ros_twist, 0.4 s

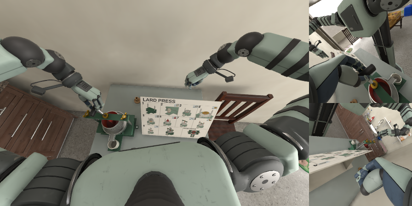R 391 -236 289, 0 0 -100, -12 99 0, 0, tips 17 37 67, 15 40 104, 5 37 63, -8 34 55. L 319 214 337, -30 12 -95, 38 93 0, 13, tips 15 -25 105, 20 -51 105, 6 -50 105, -8 -36 47. Base. Head -8 64. Camera 115 -9 737, 43 -6 -90, -14 -99 0

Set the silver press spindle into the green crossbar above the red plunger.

right_twist: {linear: {x: 0.000, y: 0.000, z: 0.000}, angular: {x: 0.00, y: 0.00, z: 0.00}}
right_gripper: {position: 0.000}
right_thumb: {thumb_x: 0.000, thumb_y: 0.000, thumb_z: 0.000}
right_index: {index_x: 0.000, index_y: 0.000, index_z: 0.000}
right_middle: {middle_x: 0.000, middle_y: 0.000, middle_z: 0.000}
right_ring: {ring_x: 0.000, ring_y: 0.000, ring_z: 0.000}
left_twist: {linear: {x: -0.001, y: 0.001, z: -0.026}, angular: {x: 0.00, y: 0.00, z: 0.00}}
left_gripper: {position: 0.000}
left_thumb: {thumb_x: -0.003, thumb_y: 0.001, thumb_z: 0.000}
left_index: {index_x: 0.000, index_y: 0.000, index_z: 0.000}
left_middle: {middle_x: -0.001, middle_y: -0.002, middle_z: 0.002}
left_ring: {ring_x: 0.000, ring_y: 0.000, ring_z: 0.000}
cmd_vel: {linear: {x: 0.000, y: 0.000}, angular: {z: 0.000}}
head: {pan: 0.00, tilt: 0.00}
